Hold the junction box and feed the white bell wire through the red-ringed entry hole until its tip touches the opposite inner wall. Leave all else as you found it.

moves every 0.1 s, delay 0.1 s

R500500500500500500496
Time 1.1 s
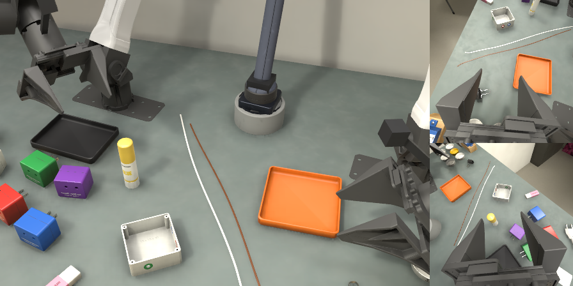C541 R452603385544565438424490436073 L540618345428569507522513597075

R502501495500499503500
R504503487500497508490
R509507476501493519500
R513511465502487532487
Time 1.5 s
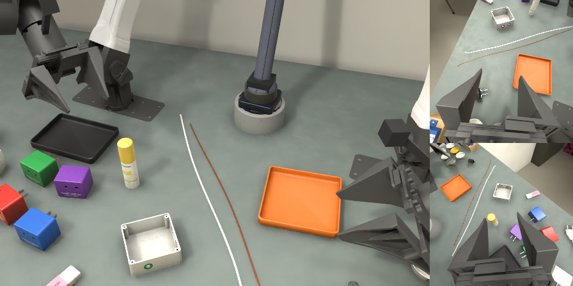C541 R454604384545566440427488433061 L540618345428569507522513597075

R515517456504481543500
R515521449505476553488
R512529447508472558500
R510539450511468560488
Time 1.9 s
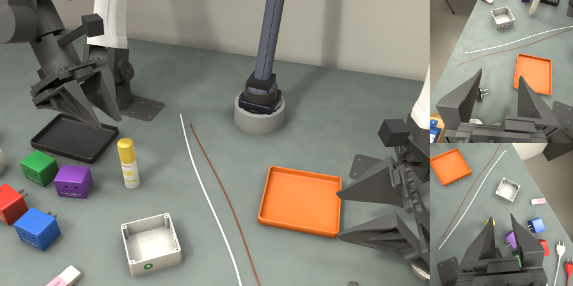C541 R463609375533582454451473417036 L540618345428569507522513597075

R506545456515464560500
R502548463519461558500
R499547473524459554500
R498542481527458549500
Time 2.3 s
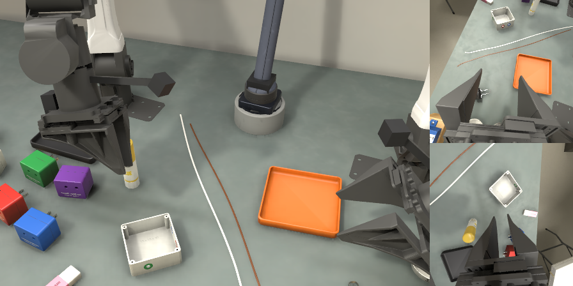C541 R468619361504595471494471405024 L540618345428569507522513597075

R496536490527462542500
R495528498525468533500
R493519504520477524500
R492511508515485517500
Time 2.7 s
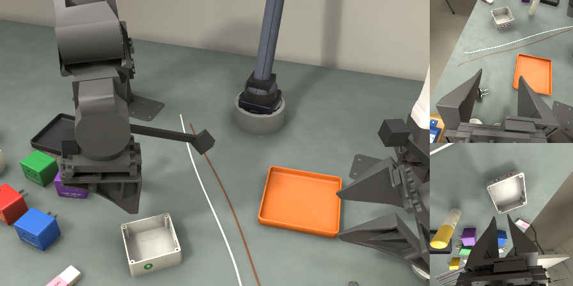C541 R470629356480597487528493404024 L540618345428569507522513597075

hold
R494501506506494507500
hold
R499501501502497503497
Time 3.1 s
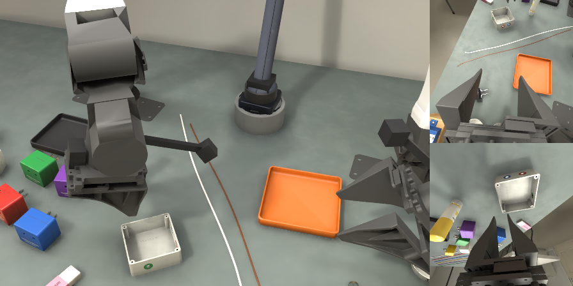C541 R468629358473596492534502406024 L540618345428569507522513597075

R502508500501499501496
R506518500501500499500
R508527500500501498500
R509535501500502497500
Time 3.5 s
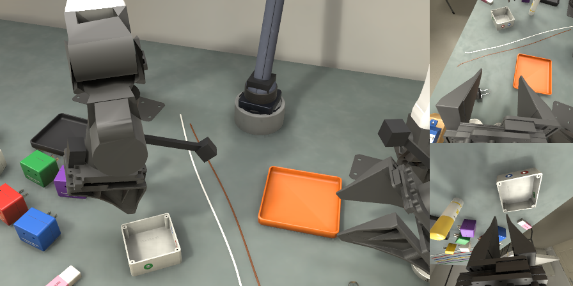C541 R468630358473596491534501406020 L540618345428569507522513597075

R508539503
R508538501
R507530498
R507522497
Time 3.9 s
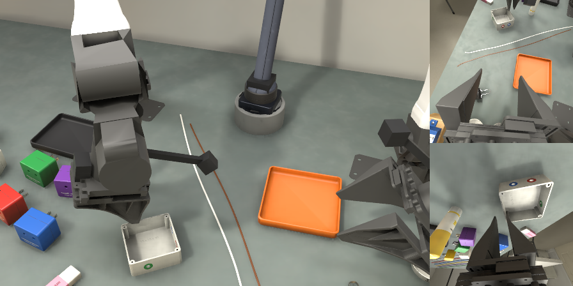C541 R469638359474596493533502406020 L540618345428569507522513597075

hold
R505511499500500499497
hold
R504509502502500499497
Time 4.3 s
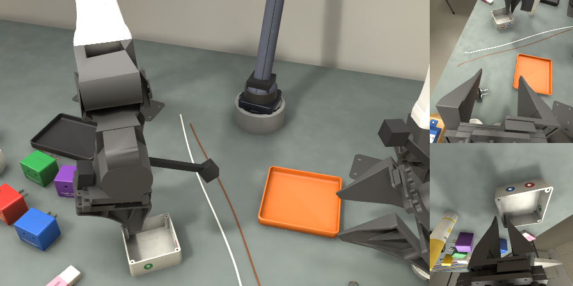C541 R469640358475596491533500406017 L540618345428569507522513597075

hold
R503509503502500499497
R503509503
R503509503502500500497
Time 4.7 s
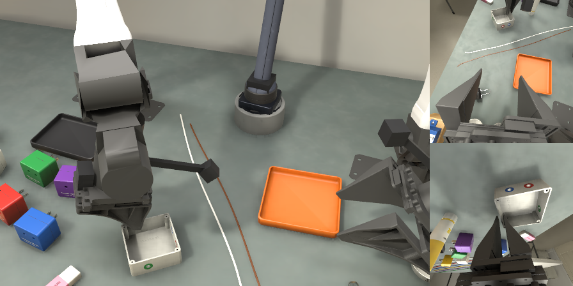C541 R470640358475596491533500406011 L540618345428569507522513597075

hold
R503509503502500500497
hold
hold
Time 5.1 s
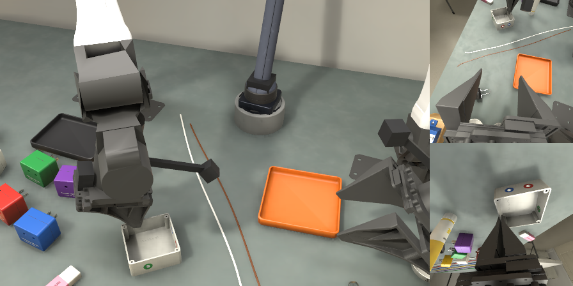C541 R470640358475596491533500406001 L540618345428569507522513597075

hold
R501497496499491499500
R498487489497481498496 L499500499499500499495
R496488484497469498500 L492501495494503496500
R493491480498458499500 L482502491487506492484
R493494477499450499500 L468508486478514484500
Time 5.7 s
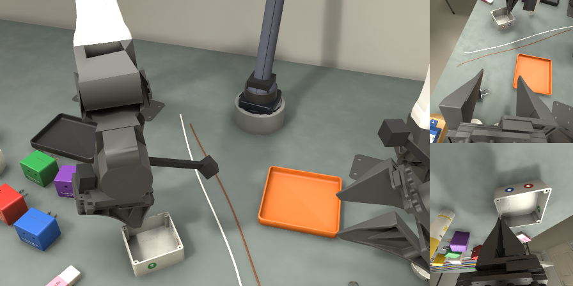C541 R469639357477597488546500411001 L539619346429570508524513596057

R493496474498445499500 L455513481469522476485
R494498473498443500500 L447517476463530469500
R496501475499443500500 L443522474459536463485
R498504477499446500500 L446531474461541458500
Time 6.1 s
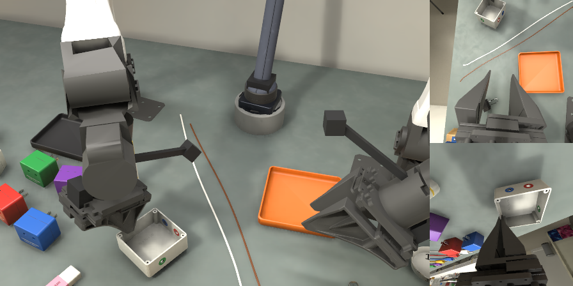C541 R467638352485596478582500442001 L523622345449586506557528577027

R499506480500452500500 L452537476463544455497
R499511486501460500500 L463539478467547454500
R498516493502469500500 L476538482472547453500
R498516497502478500500 L489534487479542457500
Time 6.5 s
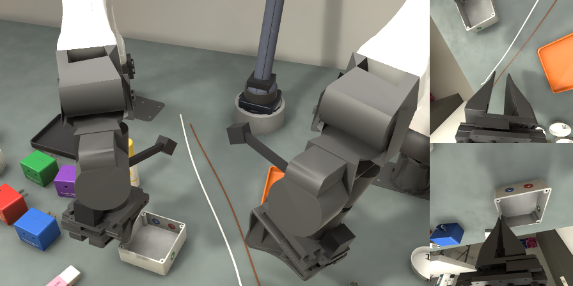C541 R467639350492597476595501470001 L508629341477597495586523546024

R498514498 L500527491485534463500
L509519495491524472500
hold
L512505498497509487500
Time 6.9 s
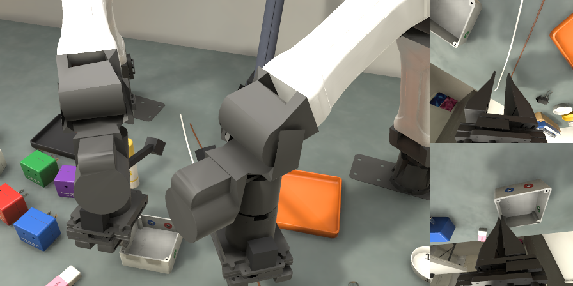C541 R466640349494596474598501481001 L506636339501599486598501519024

hold
hold
L501511501499501497497
L499521503499500499496
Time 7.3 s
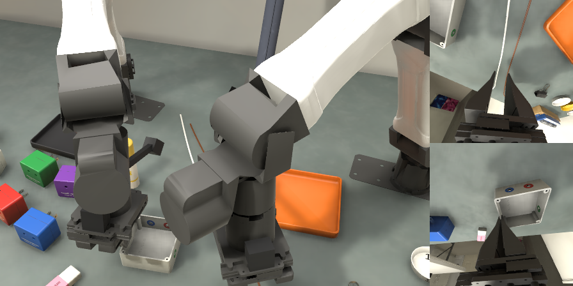C541 R466640349494596474598501482001 L508636339505599485598498518021

L497529505499499500500
L498536506
L499537505499498500500
L497533502
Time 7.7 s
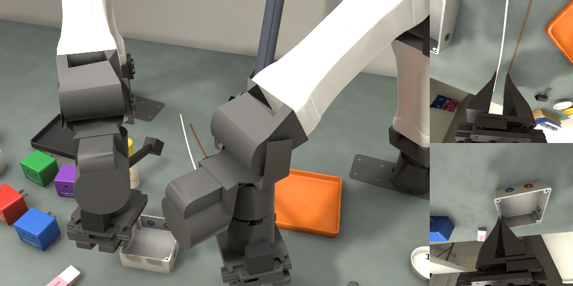C541 R466640349494596474598501482001 L508641340505599485598497518020

L496526500
hold
hold
L496514499499499501497
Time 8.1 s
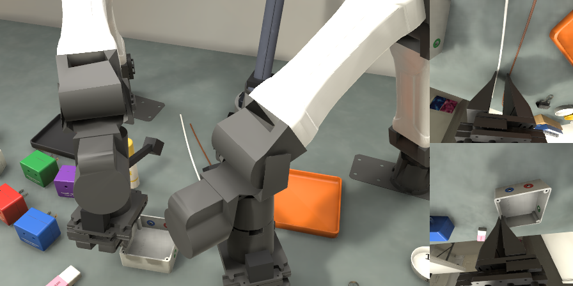C541 R466640349494596474598501482001 L508644340505599485598498518020

hold
L497514500499499500497
hold
L499514500499499499497
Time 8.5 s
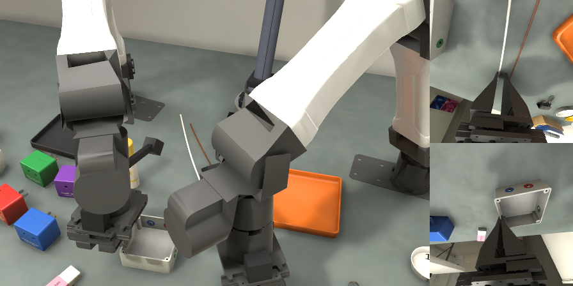C541 R466640349494596474598501482001 L508644340504599485598499519013

hold
L500514500499500499497
hold
L502514501499500498497
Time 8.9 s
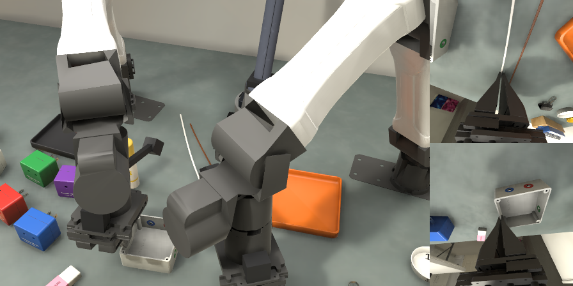C541 R466640349494596474598501482001 L507644340503599484598500519005

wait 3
L500499502499499499500
L497485503498499500500
L495475505497499501500
L494468507
L494464508497500502500
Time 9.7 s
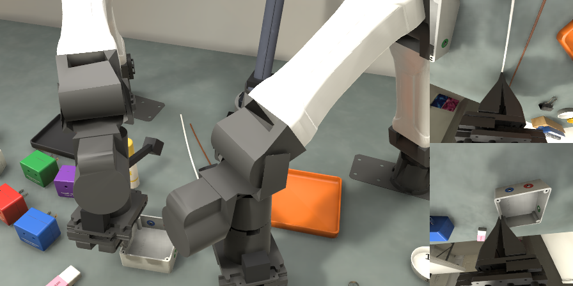C541 R467640349494596474598501482001 L506644340503599484598500519000

L493465506
L496471503
hold
hold
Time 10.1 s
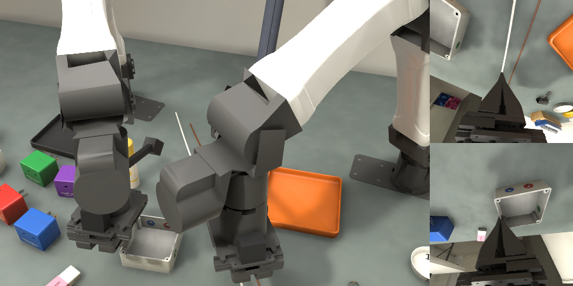C541 R467640349494596474598501482001 L505637342501598483598502518000

hold
hold
hold
L494491511499501505500
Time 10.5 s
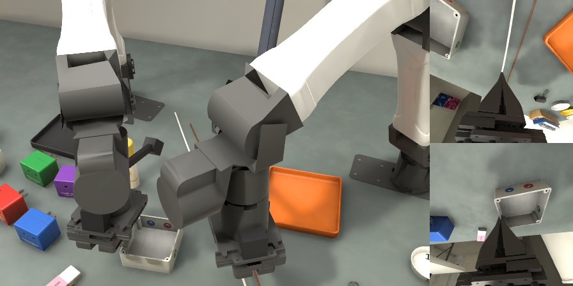C541 R467640348494596474598501482001 L506637343502599483598501518000

L491492525499504509500
L489492543500507514500
L487493560501511519500
L484493570501513523500
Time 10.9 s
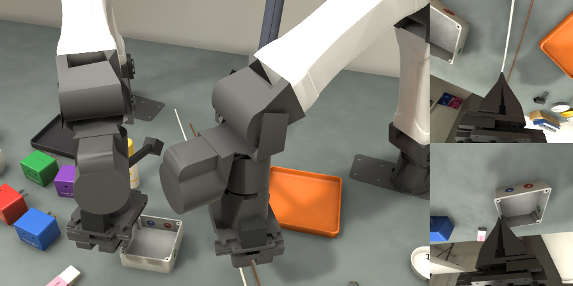C541 R467640348494596474598501482001 L505636350497598483599506513000

L480491573501514526500
L475491574501514528500
L471491573501514529500
L467493571501513528500
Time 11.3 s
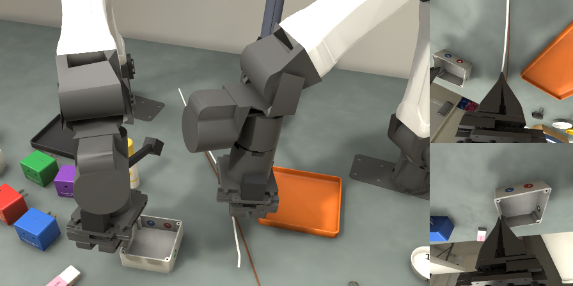C541 R467640348494596474598501482001 L503636370477596485597523499000

L464497568500511526500
L463503564500510523500
L463508559500508521500
L466510550500506518500
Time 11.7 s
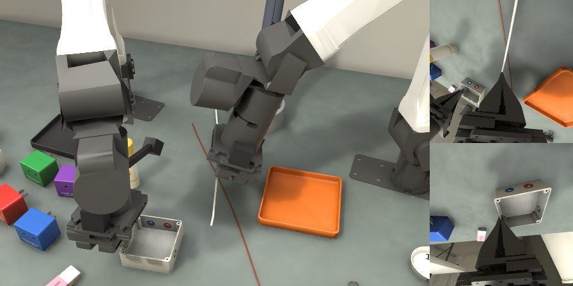C541 R467640348494596474598501482001 L496637388460591490591539486000

L470510540500504515500
L476510523500503511500
L482510506501502508500
L488508494501502505500
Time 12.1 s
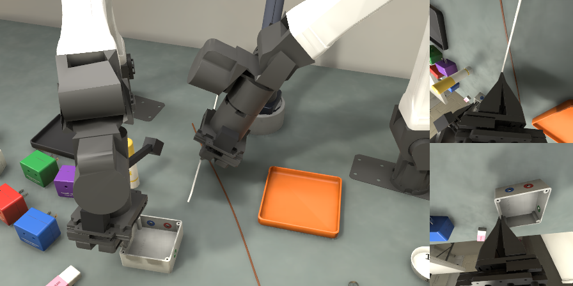C541 R467640348494596474598501482001 L490639398449586493585549481000

L491507487
L494507484500502502500
L495507483500503502500
L491502484500503503500
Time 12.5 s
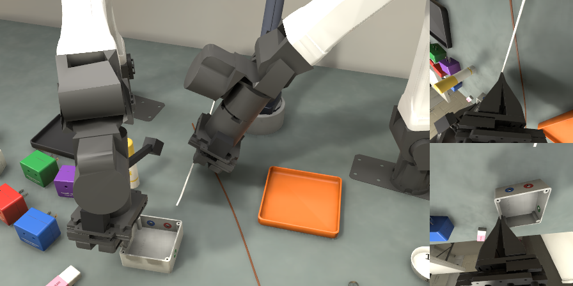C541 R467640348494596474598501482001 L488639394447584493584551482000

L487498486500503504500
L487497489500503504500
hold
hold
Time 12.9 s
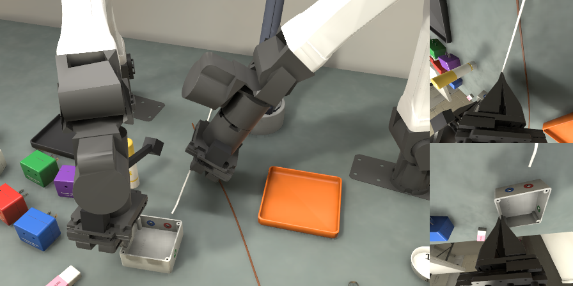C541 R467640348494596474598501482001 L487639390446584493583552481000

L490495499
L490495499
L491495495
L492495490
L492495487
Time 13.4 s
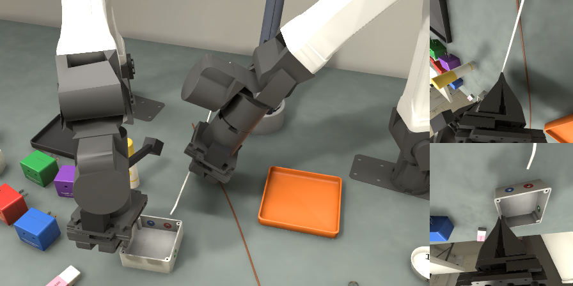C541 R467640348494596474598501482001 L487639390445583494583553480000

L492494485500501504500
hold
L491494493
hold
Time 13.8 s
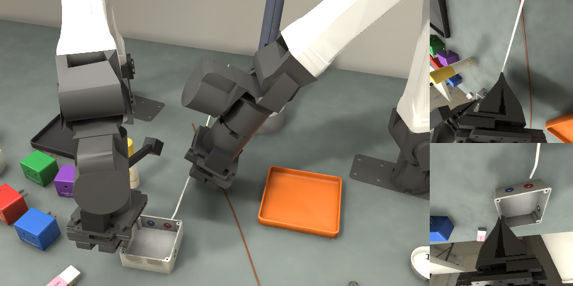C541 R467640348494596474598501482001 L487639387445583493582553481000

hold
L492495498500502503500
L493495496501503503500
L493494495
L492494495502503504500
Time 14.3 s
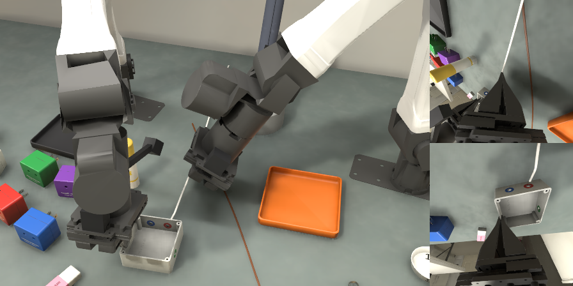C541 R467640348494596474598501482001 L486639386444583494582554480000

L492494496
hold
hold
hold
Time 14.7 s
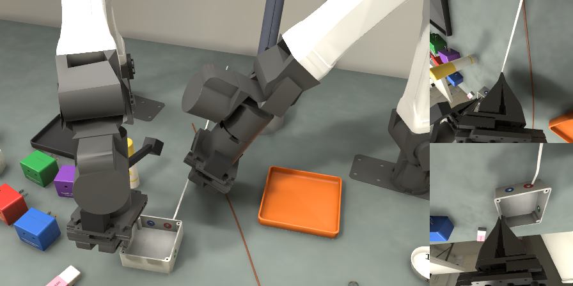C541 R467640348494596474598501482001 L486639385444582496581555480000

hold
L492497499
L491498499
L491499500
L490499500501501503500
hold
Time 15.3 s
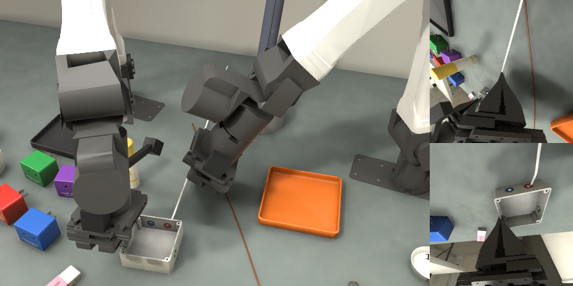C541 R467640348494596474598501482001 L486639386443582496581555479000

hold
hold
hold
hold
hold
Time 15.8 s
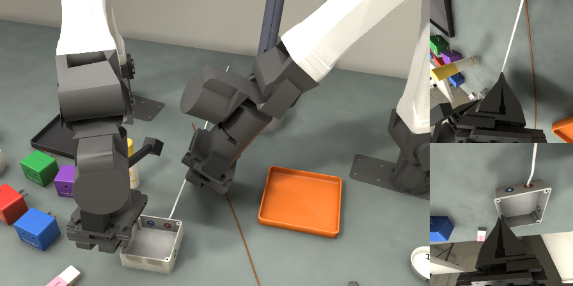C541 R467640348495596474598501482001 L485639386442582497580556479000

hold
L494497496500502502500
L496496494500503502500
L496496492500504502500
L496496491
L496496493500504502500
hold
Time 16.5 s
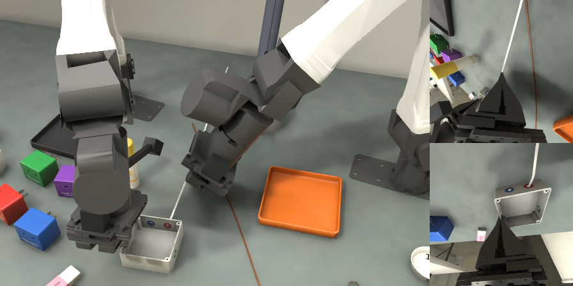C541 R467640348495596474598501482001 L486639384442582498580556478000

hold
hold
L490499490498500502500
L485502480496498503500
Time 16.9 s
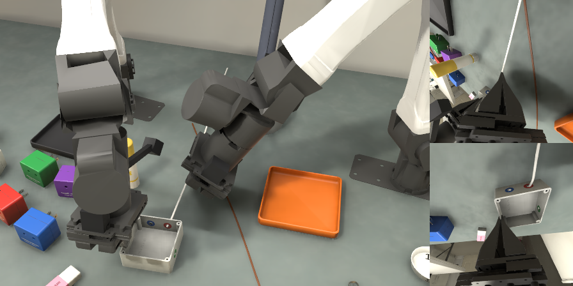C541 R467640348495596474598501482001 L486638384442581499579556477000

L481504471494496503500
L479504465492495503500
L480502463492495504500
L481499465492496504500
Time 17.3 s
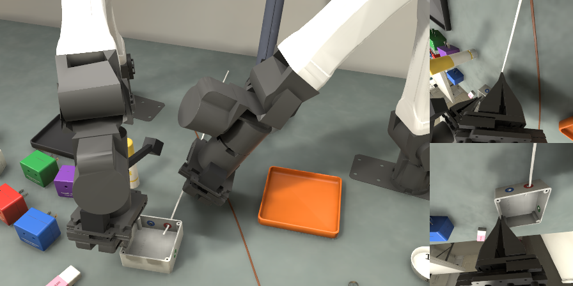C541 R467640348495596474598501482001 L484641379443582495580555478000

L484497472
hold
L489497487
hold
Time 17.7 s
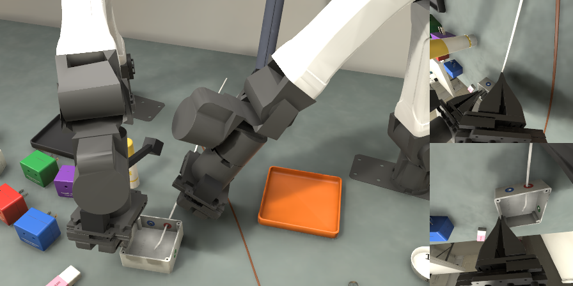C541 R467640348495596474598501482001 L482641373441580490580556478000

hold
L491497490
L491497488499501502500
L491496485500501503500
L491496483
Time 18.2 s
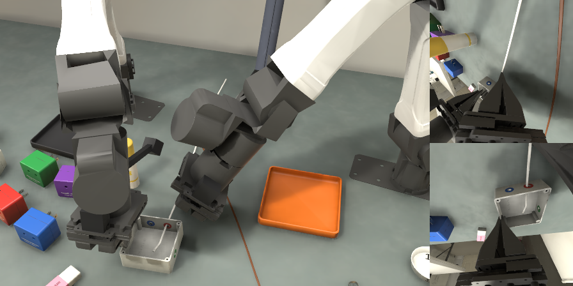C541 R467640348495596474598501482001 L481641371441580489580556478000

L491496484
L491497486
hold
L492498493
